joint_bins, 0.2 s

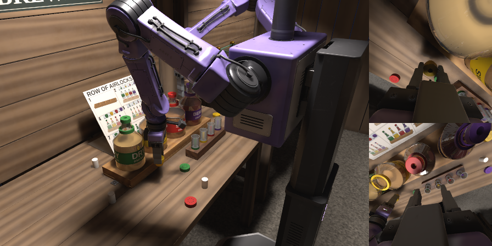R joints 131 26 51 113 -40 -73 101, 432 -82 254, 1 0 -100, -24 -97 -1, 51. L joints 129 16 20 124 -67 -30 113, 380 173 91, 1 0 -100, 52 -86 0, 35. Torso joints 746. Base. Camera -190 795 671, 52 -72 -46, -81 -58 -1

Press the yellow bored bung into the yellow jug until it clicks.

135 125 118 154 112 151 164 138 144 138 143 125 162 98 117 69 128 128 128 128
